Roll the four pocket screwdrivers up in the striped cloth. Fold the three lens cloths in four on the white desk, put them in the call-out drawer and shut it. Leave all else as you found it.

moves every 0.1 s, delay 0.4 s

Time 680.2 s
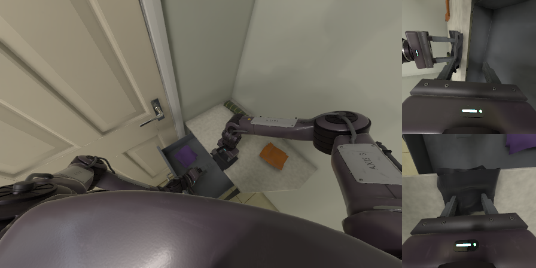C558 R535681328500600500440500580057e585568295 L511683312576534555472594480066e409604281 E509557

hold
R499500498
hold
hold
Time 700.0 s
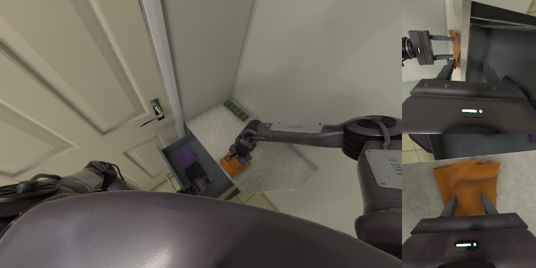C558 R549680320500600500442500581057e598565288 L521683299576534555472594480069e416609279 E509557

R491500492
R491500492
R491501493
R491500493
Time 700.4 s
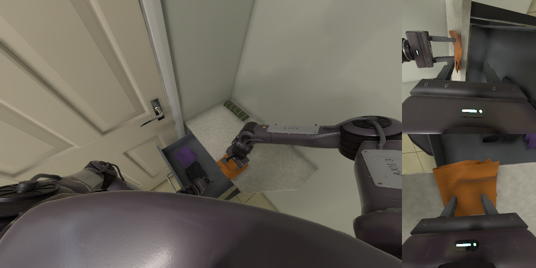C558 R545681317500600500442500581057e597566289 L521683299576535555472594480069e416609279 E509557

hold
R498501497
hold
hold
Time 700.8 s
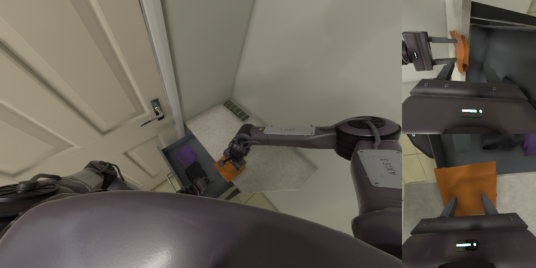C558 R541681314500600500441500581057e596567290 L521683299576535555472594480069e416609279 E509557

hold
hold
hold
L507500504
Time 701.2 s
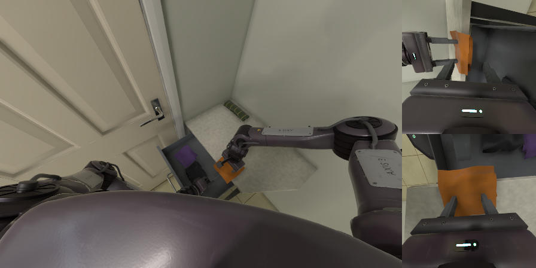C558 R540681313500600500442500581057e595567290 L521683299576534555472594480069e416609279 E509557

L514501509
L517501512
L517501512
L516501511
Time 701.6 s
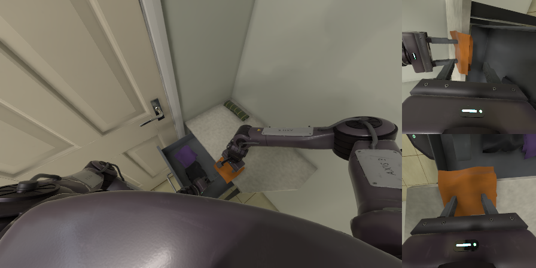C558 R540681313500600500442500581057e595567290 L521683299576535555472594480069e416609279 E509557

L515501510
L511500508
L507499504
L504499502
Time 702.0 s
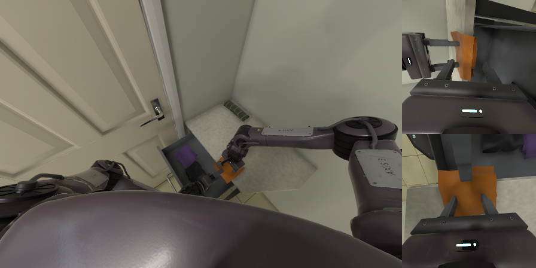C558 R539681313500600500442500581057e595567290 L527683305576534555472594480069e421610280 E509557

L504499502500500500488
L502498501
L500498500500500499481
L498498499e501498503
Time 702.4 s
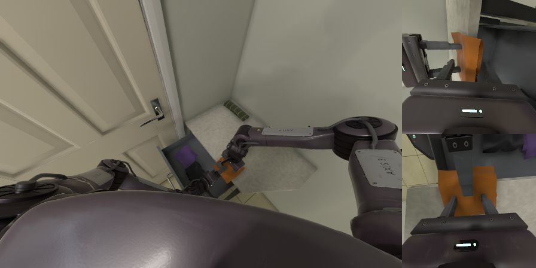C558 R539681313500600500441500581057e595567290 L533684308576534555472594480069e424611281 E509557

L498498498500500500475
L499498498
L499499498500500500493
L498499498
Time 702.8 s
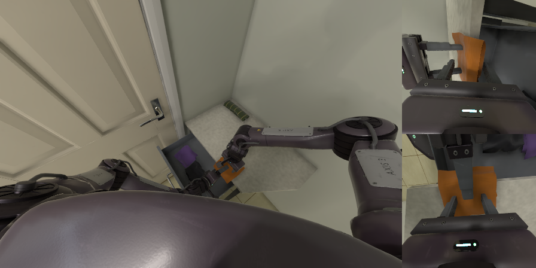C558 R539681313500600500441500581057e595567290 L534683309576534555472594480069e425611281 E509557

L498499498500500500494
L498498498
L499498498501500500493
L499498499
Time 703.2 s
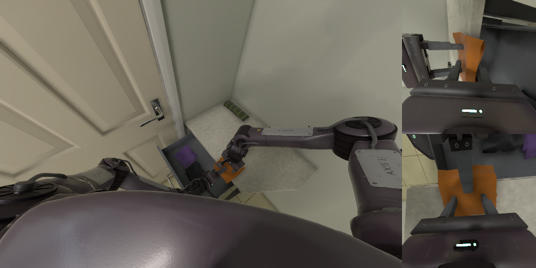C558 R539681313500600500442500581057e595567290 L533683309576534555472594480036e425611282 E509557

L499498498500500500494
L498498498
L498499498500500500493
L498499499
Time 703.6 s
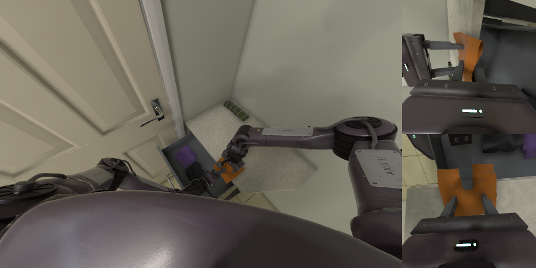C558 R539681313500600500442500581057e595567290 L532682308576534555472594480023e424610282 E509557

L498498499500500500496
hold
L498500498
L498500498
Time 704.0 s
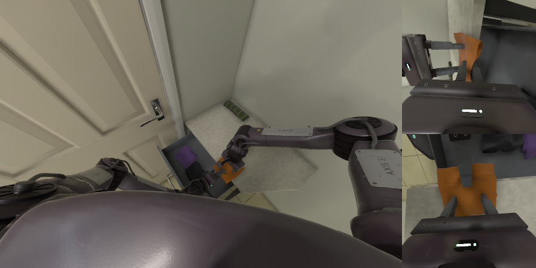C558 R539681313500600500442500581057e595567290 L532682308576534555472594480011e424610282 E509557

L497500497
hold
R501500499
hold
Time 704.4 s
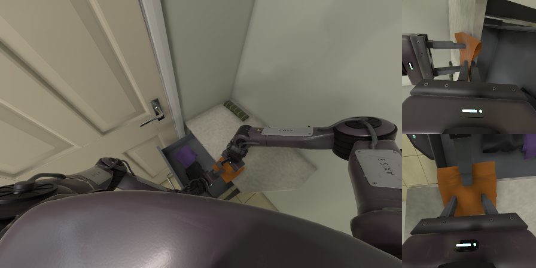C558 R539681313500600500442500581057e595567290 L532681307576534555473594480005e423610282 E509557

L500500499
hold
hold
R501497500
